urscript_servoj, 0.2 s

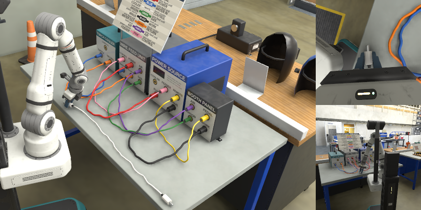R joints -46 15 142 50 31 -132, 227 296 15, -26 30 -92, 74 68 1, 21. Torso joints 459. Base. Camera 35 -1289 1162, 33 74 -59, 93 -36 7
servoj([-0.7949, 0.2657, 2.4722, 0.8697, 0.5428, -2.3066])
rq_move(206)
set_torso([0.459])
set_base([0.000, 0.000, 0.0000])

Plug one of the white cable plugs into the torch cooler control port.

servoj([-0.7994, 0.2592, 2.4700, 0.8629, 0.5463, -2.2932])
rq_move(255)
set_base([0.000, 0.000, 0.0001])
